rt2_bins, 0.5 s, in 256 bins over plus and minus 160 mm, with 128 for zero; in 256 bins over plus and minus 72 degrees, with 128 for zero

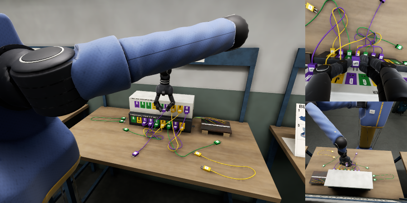R 783 -333 193, 7 4 -100, -7 100 3, 19, tips 0 -22 175, 15 19 177, -15 19 177. Base. Camera -222 -562 667, 88 27 -38, 29 -96 -2

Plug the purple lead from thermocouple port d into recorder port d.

0 148 123 113 128 128 122 248 128 128 128 128 128 128 128 128 128 128 128 128
